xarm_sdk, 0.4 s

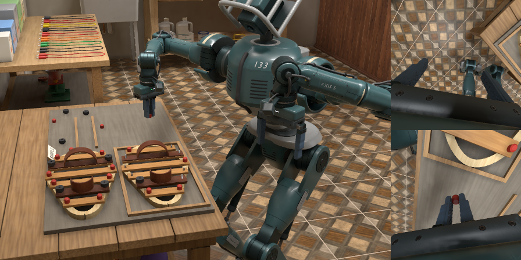R 262 -350 128, 0 -2 -100, 100 0 0, 15. L 380 342 274, 0 0 -100, 0 -100 0, 110. Base. Camera 1371 1055 855, -63 -66 -41, -72 69 0
right.set_servo_cartesian([262.1, -349.6, 128.3, 179.9, 0.9, 90.0])
right.set_gripper_position(113)
left.set_servo_cartesian([380.1, 342.4, 273.9, 179.9, -0.2, 0.0])
left.set_gripper_position(850)
base.move(0.0, 0.0, 0.0)

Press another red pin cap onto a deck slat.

right.set_servo_cartesian([301.0, -232.3, 127.4, 179.9, -0.1, 90.0])
right.set_gripper_position(0)
left.set_servo_cartesian([380.0, 342.3, 274.1, 179.8, -0.2, 0.0])
base.move(-0.1, -0.1, 0.0)
